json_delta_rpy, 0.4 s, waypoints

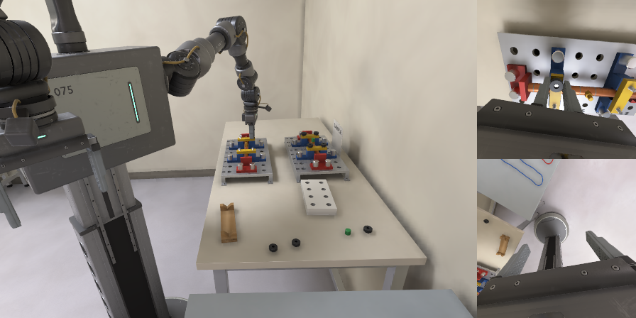R 352 -159 390, 0 0 -100, 0 -100 0, 110. L -102 742 110, 0 0 -100, 57 -82 0, 25. Camera 801 -205 611, -66 61 -43, 70 71 -6

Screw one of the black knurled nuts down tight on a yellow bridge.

{"right": {"position": {"x": -0.2, "y": -0.6, "z": -0.1}}, "left": {"position": {"x": -0.3, "y": -0.2, "z": -0.3}, "rotation": {"roll": -0.4, "pitch": -0.3, "yaw": -27.8}, "grip": 0.15}}
